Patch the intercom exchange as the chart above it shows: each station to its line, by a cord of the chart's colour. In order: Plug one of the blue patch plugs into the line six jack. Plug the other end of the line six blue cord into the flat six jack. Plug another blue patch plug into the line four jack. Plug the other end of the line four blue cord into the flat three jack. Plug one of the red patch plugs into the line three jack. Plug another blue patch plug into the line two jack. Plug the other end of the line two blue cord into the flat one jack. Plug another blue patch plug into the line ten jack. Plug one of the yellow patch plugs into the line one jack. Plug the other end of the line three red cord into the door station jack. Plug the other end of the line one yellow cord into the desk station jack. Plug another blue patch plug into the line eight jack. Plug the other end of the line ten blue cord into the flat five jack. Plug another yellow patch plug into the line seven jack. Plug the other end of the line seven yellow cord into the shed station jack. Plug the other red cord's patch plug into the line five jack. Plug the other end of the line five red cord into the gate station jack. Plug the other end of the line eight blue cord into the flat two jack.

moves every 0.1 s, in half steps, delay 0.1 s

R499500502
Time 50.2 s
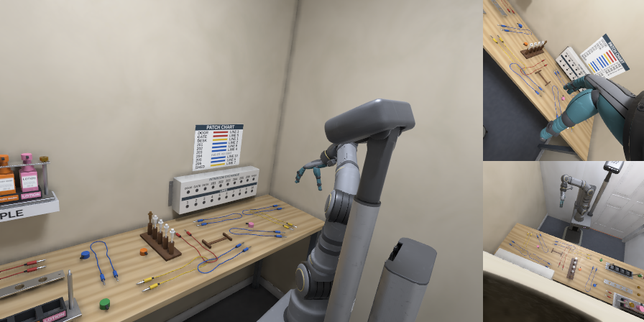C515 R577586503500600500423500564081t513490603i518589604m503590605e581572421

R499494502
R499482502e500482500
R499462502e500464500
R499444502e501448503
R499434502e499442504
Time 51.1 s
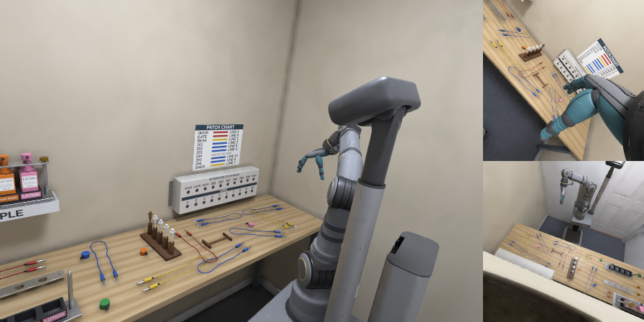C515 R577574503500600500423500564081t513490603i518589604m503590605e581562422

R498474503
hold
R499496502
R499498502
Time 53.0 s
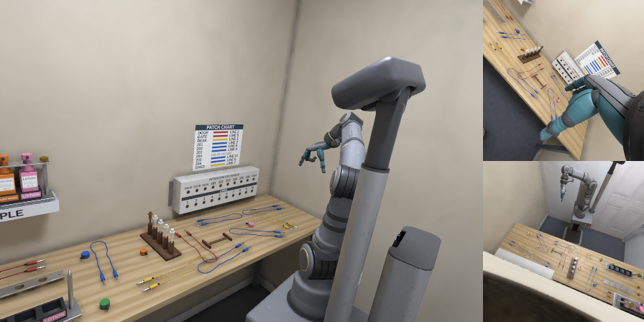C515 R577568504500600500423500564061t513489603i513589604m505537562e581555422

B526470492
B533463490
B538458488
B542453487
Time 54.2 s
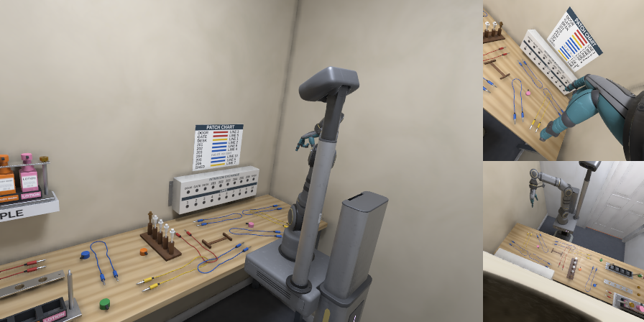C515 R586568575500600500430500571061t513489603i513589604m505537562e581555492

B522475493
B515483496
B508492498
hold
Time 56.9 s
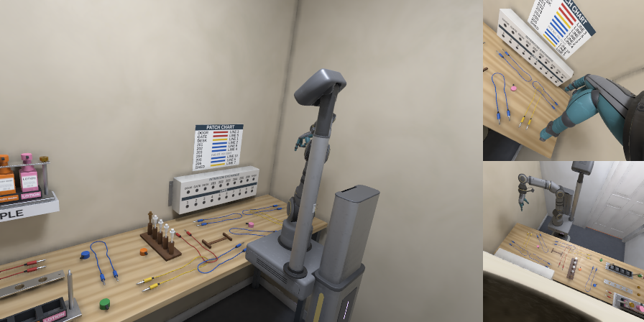C515 R588574597502600495442506581061t513489603i513589604m505537562e582554511

R445624636504564482500
R421634643517562483500
R393638644529552487500
R356640633541538495500
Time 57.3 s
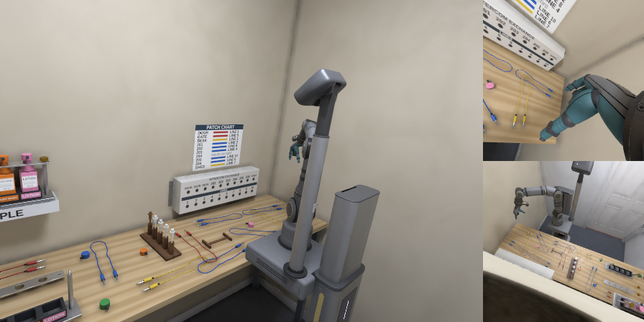C515 R582593617508599491473511596061t513489603i513589604m505537562e580554520

R316638614548520507500
R280636583550500523500
R252632545545480537500
R235632496534462549500
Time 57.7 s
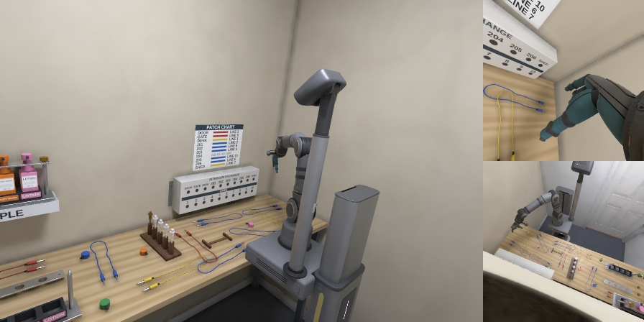C515 R558614637509599511490490599061t513489603i513589604m505537562e575555531

R230630444515448559500
R240626393497440564500e447524541
R265618353477438564500e454524536
R295608324462438557500e455522529
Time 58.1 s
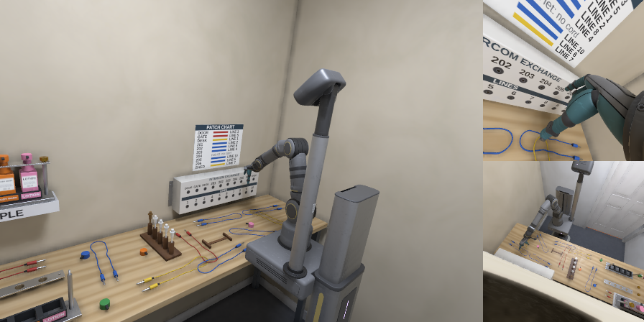C515 R517634634479595522474473593061t513489603i513589604m505537562e566559538

R336594313452442551500e462522525
R379574326450450538500e468518519
R416554353455462529500
R448534395466472518500
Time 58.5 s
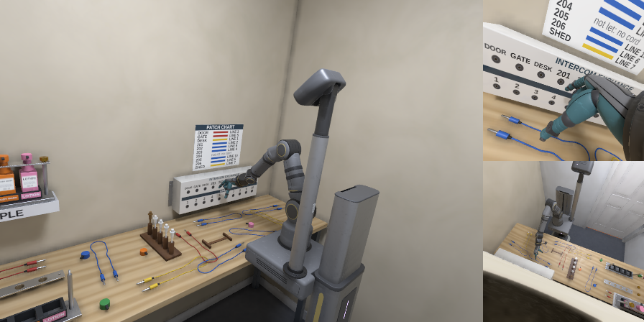C515 R488649607451587493453480586061t513489603i513589604m505537562e559562542

R473518438479484510500
R489508471
hold
hold
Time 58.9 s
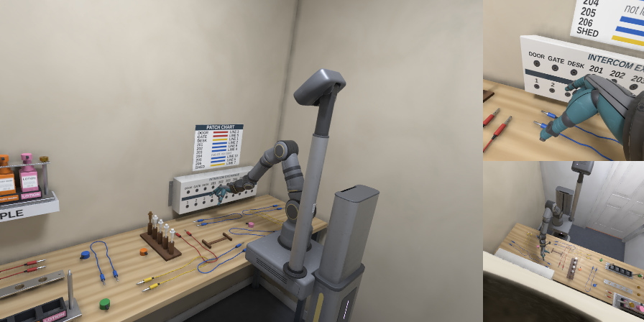C515 R481653594446580475445489583061t513489603i513589604m505537562e558563544

hold
R500506520497500509500t500501500i500494501
R499516538492498517500t500507501i500489501
R500548552485494524500t500512501i500485501
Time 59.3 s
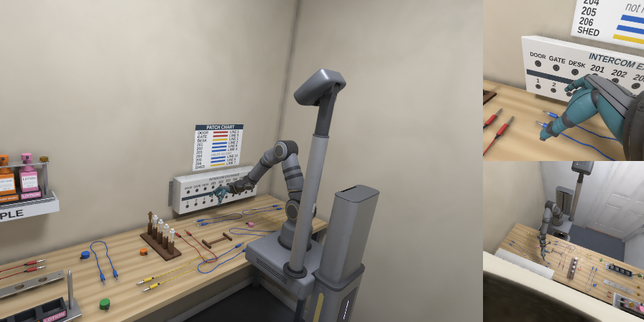C515 R481653594444579474445488582058t513490603i513585605m505537562e557563544

R498578557479492525500t500515501i500487501
R495602545483494503500t500513500i500487500
R488608530491500480500t500512500i500489500
R482600510501502467500t500511500i500496500
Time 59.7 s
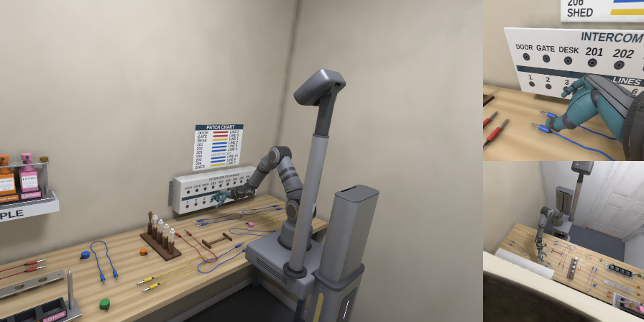C515 R480664602439571465443491581033t513507605i513567606m505537562e554573556

R477588498504502467500t500504500i500497500
R479568493505500477500t500502500
R483550492t500499500
R490530493t501508499i501490498m500500499
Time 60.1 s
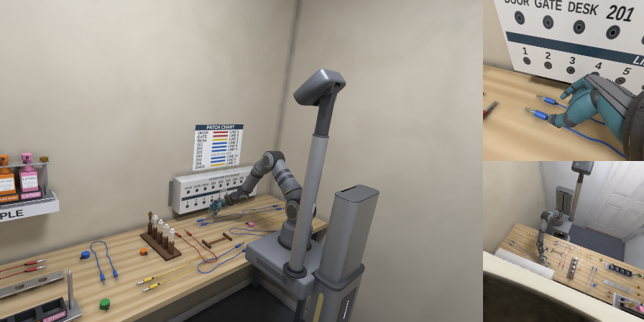C515 R477678602451580466442499582024t513513605i513563605m505537562e548580560

Rt500502500i500499500m500499500
R499506499t500501500i500502500
Rm500500501
hold
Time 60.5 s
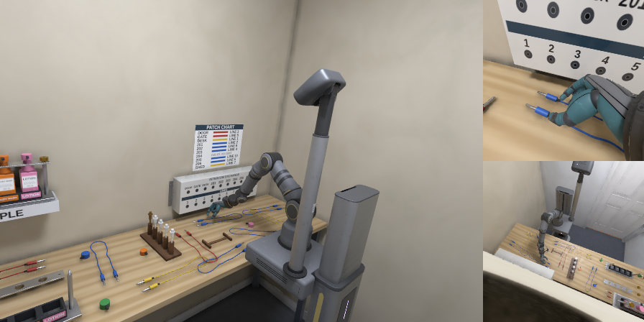C515 R476681601452581466442500582020t513516604i513561605m505536562e546582560

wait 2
R499502499
R496506499
R493510496
R491510495
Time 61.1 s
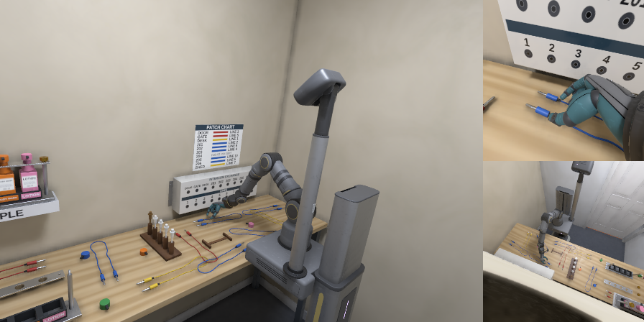C515 R476682601452581466442500582021t513516605i513562605m505537563e545583560

R491510495
R491510495
R491512495
R491512495
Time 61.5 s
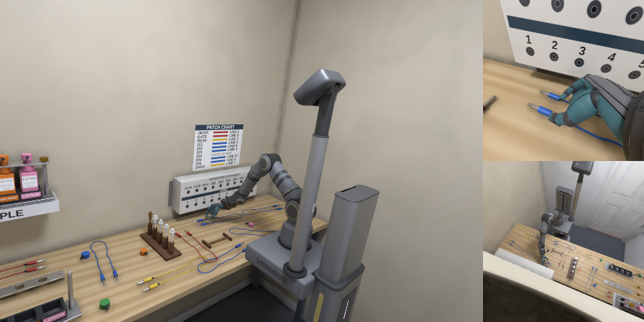C515 R474683600452581466442500582021t513516605i513562605m505537563e544584560

R491510495
R491510495
R491510495
R491512495
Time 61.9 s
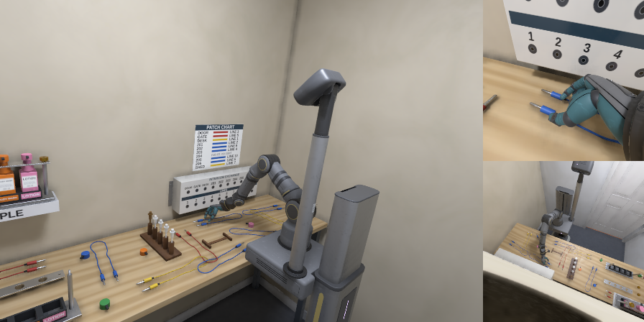C515 R473685599452581466442500582021t513516605i513562605m505537563e543585560

R491512495
R493510493
R491510492
R490510493
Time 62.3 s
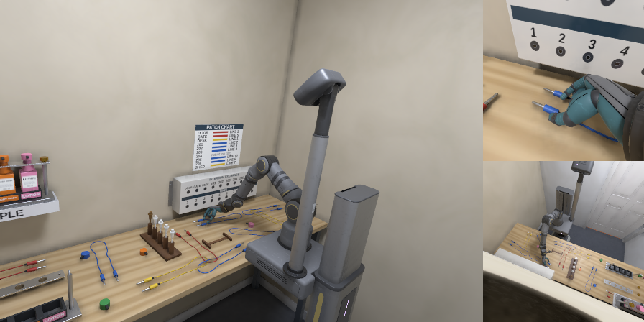C515 R472687598452581466442500582021t513516605i513562605m505537563e542587561

R491510495
R491510495
R491510495
R491510495e487508493
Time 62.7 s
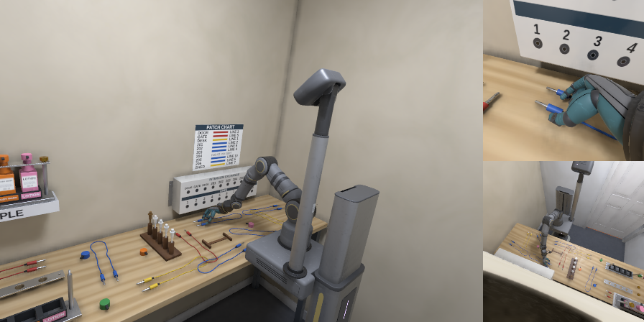C515 R470689597452581466442500582021t513516605i513562605m505537563e541588560

R496508496
R499508499
R500506500
R501506501
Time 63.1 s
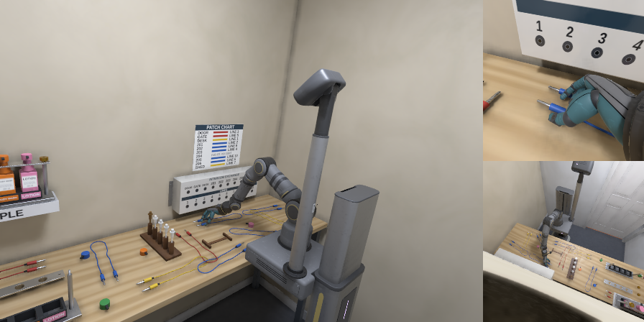C515 R469690596452581466442500582021t513516605i513562605m505537563e539589560

R500506500
R500506500
R500506500
R501506501
